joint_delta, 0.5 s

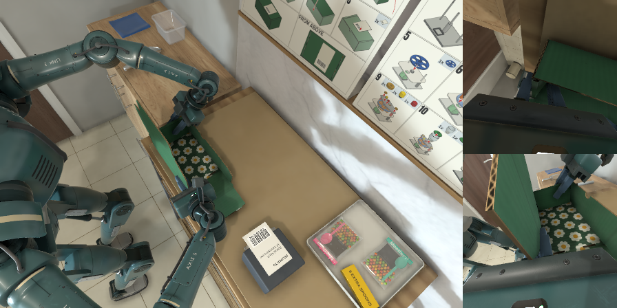R joints 74 65 -94 104 -25 51 -95, 410 -136 81, -7 93 -35, 100 9 2, 3. L joints 99 -2 -128 45 -38 106 44, 466 65 67, -62 12 -78, 5 -98 -19, 28. Torso joints 358. Base. Camera 354 -522 815, 27 46 -85, 88 -47 2

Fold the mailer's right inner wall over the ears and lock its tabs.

R507506494508486477518497 L542538473625536450573490 T499 B500500500
